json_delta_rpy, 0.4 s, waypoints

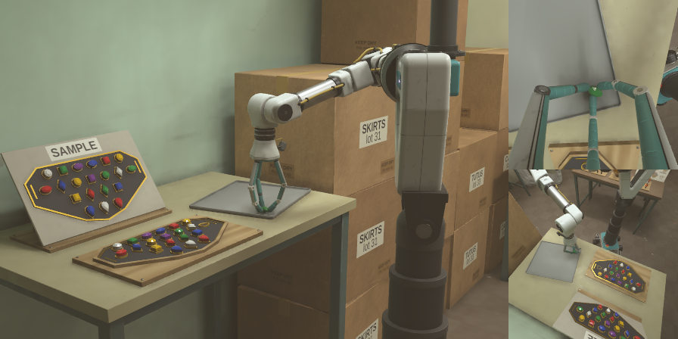R 395 -445 17, 0 0 -100, -47 88 0, 16, tips 0 -14 198, 13 7 199, -13 7 199. Base. Camera 156 1377 569, 14 -96 -23, -99 -15 0

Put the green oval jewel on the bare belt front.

{"arm": {"position": {"x": 2.2, "y": 3.3, "z": 22.5}, "rotation": {"roll": 0.1, "pitch": 0.1, "yaw": -1.7}, "grip": 0.01, "thumb": {"thumb_x": 0.0, "thumb_y": 3.7, "thumb_z": -1.4}, "index": {"index_x": -6.7, "index_y": -3.3, "index_z": -2.9}, "middle": {"middle_x": 7.7, "middle_y": -3.8, "middle_z": -2.6}}, "base": {"forward": 0.0, "left": -0.1, "turn_left": 0.0}}
